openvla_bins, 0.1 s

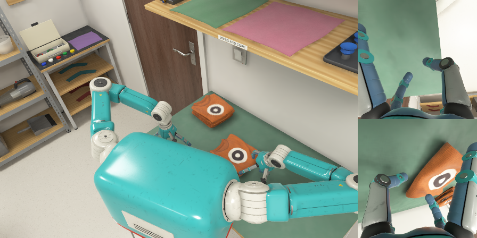R 347 198 1261, -15 27 95, -44 -88 18, 50, tips 0 -32 123, 95 0 110, 0 31 123, -95 0 110. L -37 112 1355, 17 67 72, -34 73 -59, 30, tips 0 22 123, 96 0 109, 0 -22 124, -96 0 108. Base. Camera 1895, -14 -72 -68

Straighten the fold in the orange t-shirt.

126 128 132 128 128 128 100 128 128 128 128 128 128 128 128 128 128 128 128 128 128 128 128 128 128 61 128 128 128 128 128 128 128 128 128 128 128 128 128 128 128
